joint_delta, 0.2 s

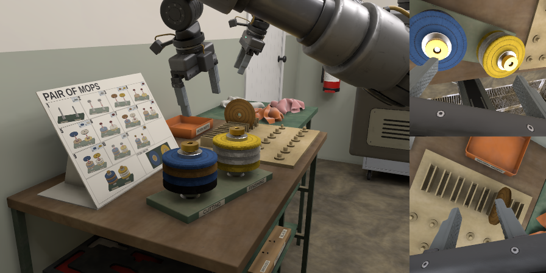R joints 135 46 -120 114 -71 7 -61, 552 -335 271, 41 0 -91, 53 -81 24, 50. L joints 119 33 -100 112 -68 32 -15, 468 143 245, -7 -30 -95, -19 -93 31, 110. Torso joints 714. Camera 93 913 405, 41 -87 -28, -90 -43 0

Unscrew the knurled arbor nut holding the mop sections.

L555468436499482505468500
